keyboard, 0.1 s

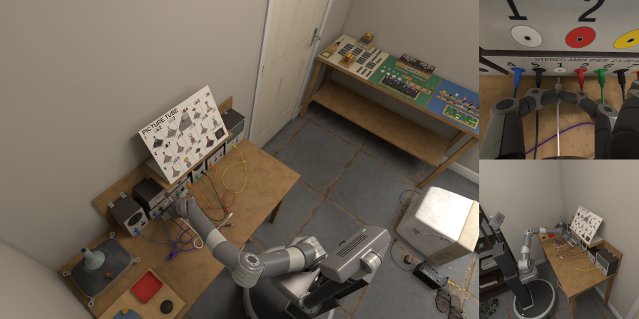R -272 1414 682, -44 81 38, 66 1 75, 4, tips 0 -16 158, 30 126 156, 0 11 161, -30 127 155. Camera 1460, 6 81 59, 100 -7 0

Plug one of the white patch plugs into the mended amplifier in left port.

> x4
